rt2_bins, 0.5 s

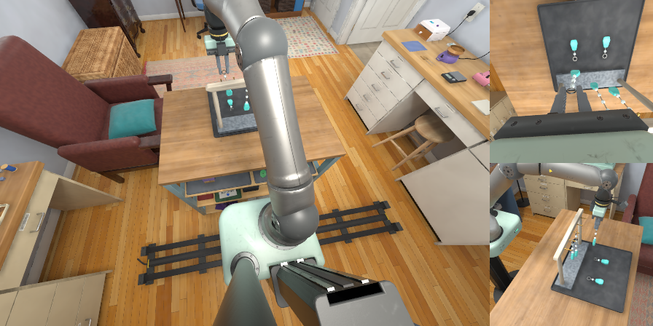R 656 112 252, -8 0 -100, 3 -100 0, 19. Camera -6 139 688, 44 -8 -89, -17 -98 0

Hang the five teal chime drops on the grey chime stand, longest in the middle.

0 99 104 137 128 162 128 216
